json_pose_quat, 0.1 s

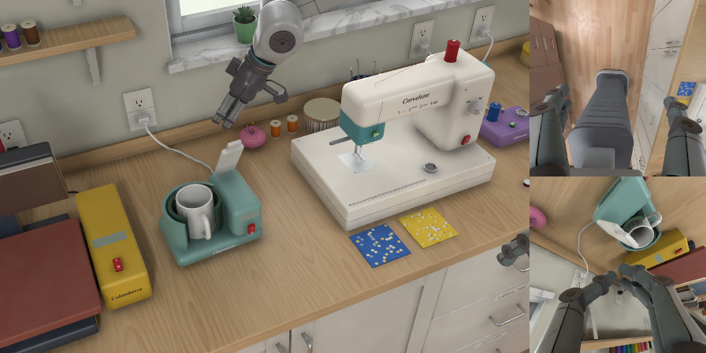R 540 -753 294, 40 -30 -87, 60 80 0, 2, tips 0 -10 145, 12 9 147, -12 9 147. L 410 -66 450, 0 0 -100, 0 -100 0, 126, tips 0 75 145, 12 -74 147, -12 -74 147. Camera 837 142 958, -30 -69 -66, -91 41 -2
{"right": {"position": [0.540, -0.753, 0.294], "rotation": [0.245, 0.307, 0.916, -0.083], "gripper": 0.002, "thumb": [0.000, -0.010, 0.145], "index": [0.012, 0.009, 0.147], "middle": [-0.012, 0.009, 0.147]}, "left": {"position": [0.410, -0.066, 0.450], "rotation": [0.001, -1.000, 0.000, 0.001], "gripper": 0.126, "thumb": [0.000, 0.075, 0.145], "index": [0.012, -0.074, 0.147], "middle": [-0.012, -0.074, 0.147]}}

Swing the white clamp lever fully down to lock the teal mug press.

{"right": {"position": [0.537, -0.745, 0.266], "rotation": [0.246, 0.307, 0.916, -0.083], "gripper": 0.000, "thumb": [0.000, -0.005, 0.145], "index": [0.012, 0.004, 0.147], "middle": [-0.012, 0.004, 0.147]}, "left": {"rotation": [0.000, -1.000, 0.000, 0.001]}}
